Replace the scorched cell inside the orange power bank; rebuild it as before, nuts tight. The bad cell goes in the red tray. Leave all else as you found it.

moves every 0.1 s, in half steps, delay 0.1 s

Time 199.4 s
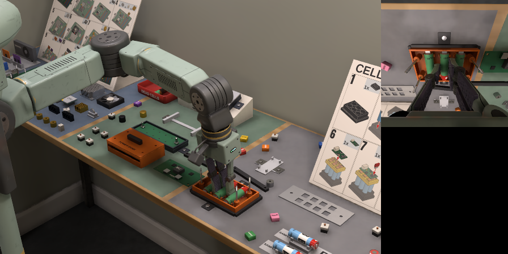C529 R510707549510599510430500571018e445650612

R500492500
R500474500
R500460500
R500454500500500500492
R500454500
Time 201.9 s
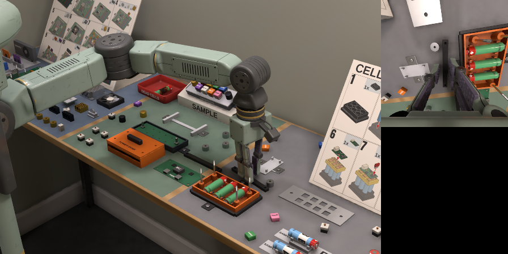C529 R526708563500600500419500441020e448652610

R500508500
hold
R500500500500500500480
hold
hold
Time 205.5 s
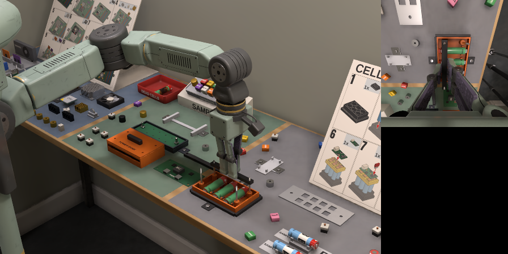C529 R514697552500600500429500430011e446645611

R500530500
R500532500
R500524500
R500514500
hold
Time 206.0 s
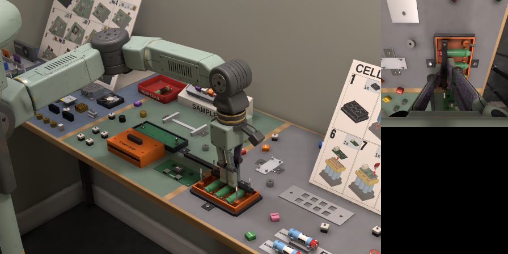C529 R514704552500600500429500430011e446648612

hold
R500502500500500500512
hold
hold
hold
hold
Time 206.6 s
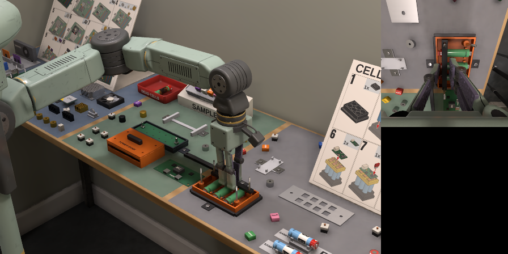C529 R514704552500600500429500430024e446649612

hold
R500488500
R500468500
R500452500
R500446500
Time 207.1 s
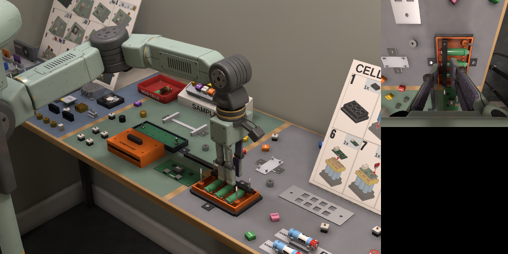C529 R514698552500600500429500430024e446646611

R493454512
R482470534
R470488559
R457498582
R452512589
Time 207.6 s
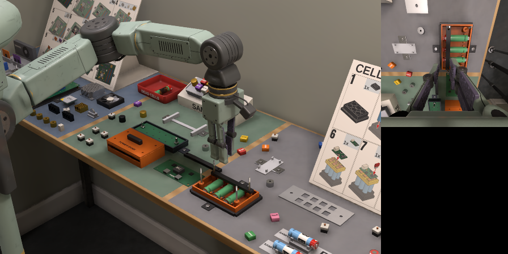C529 R508691564501600500429500430024e436642619

R455526587e433524555
R462538575
R472546555
R481542538
R487530523
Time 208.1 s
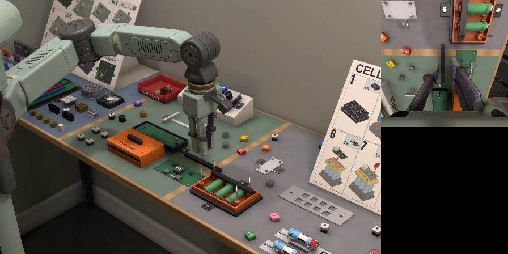C529 R498701582500600500429500430024e422649630

R493514512
R498506506
hold
hold
hold
R500508500
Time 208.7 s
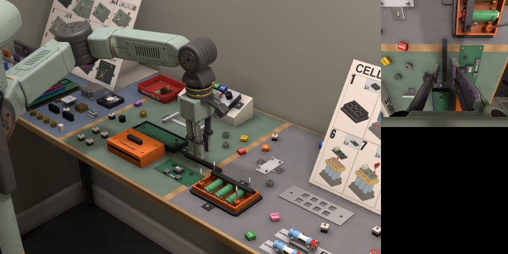C529 R497703584500600500429500430024e421650631

R500518500
R500526500
R501526498
R500522500
R500516500
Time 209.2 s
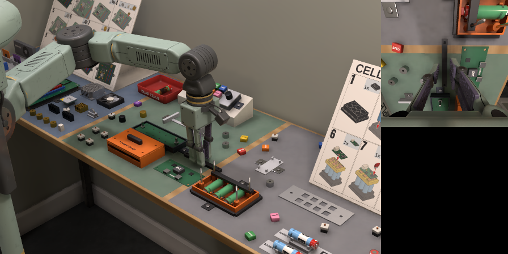C529 R497709584500600500429500430024e421653631

R500508500
hold
R500500500500500500477
hold
hold
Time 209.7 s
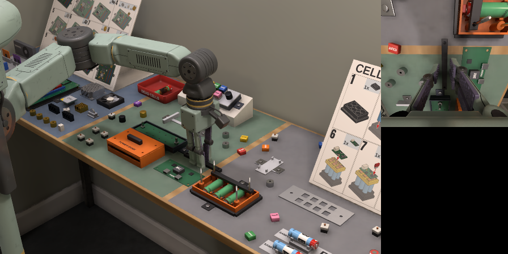C529 R497710584500600500429500430020e421653631

hold
hold
hold
hold
hold
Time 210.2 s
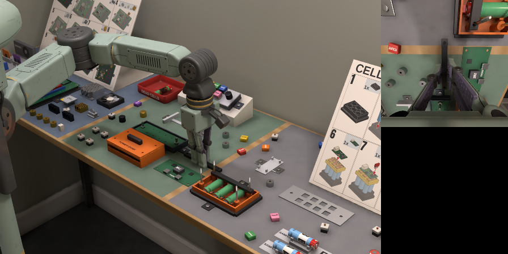C529 R497710584500600500429500430011e421653631

R500486500
R500470500
R500452496
R503440488
R507432471
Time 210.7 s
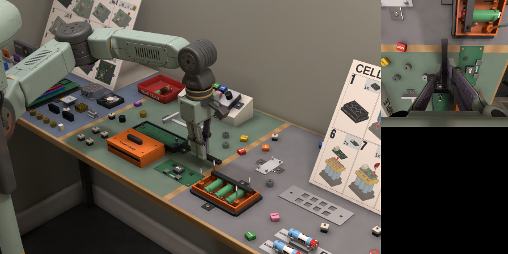C529 R498700583500600500429500430011e421648631

R511434451
R517460425
R520488405
R522500397e567498451
R520500400
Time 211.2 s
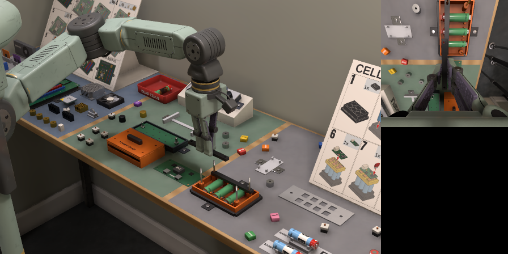C529 R502691561500600500429500430011e435642620

R518500417
R515500430
R509500454
R507502472
R503502488
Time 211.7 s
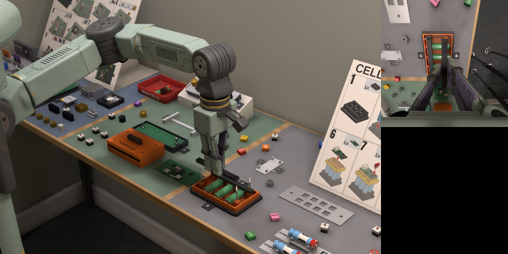C529 R506691545500600500429500430011e445641611

R500500496
hold
hold
R502510501
R502518501
R500520500
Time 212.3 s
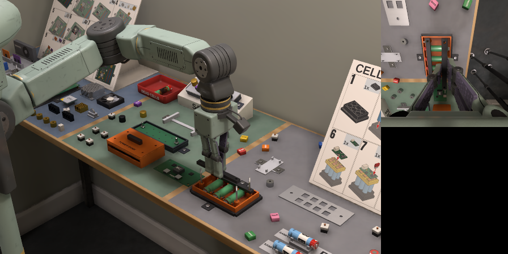C529 R506693545500600500429500430011e445642611

R500516500
R499514502
R499512502
R500512500
R500510500
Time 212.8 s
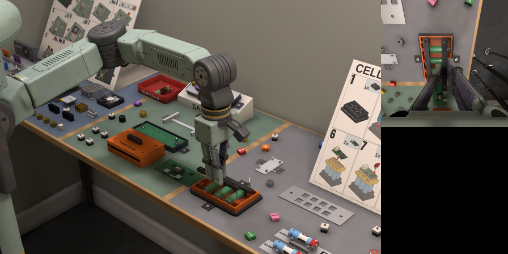C529 R506697545500600500429500430011e445644612

hold
hold
hold
R501516498
R501530498
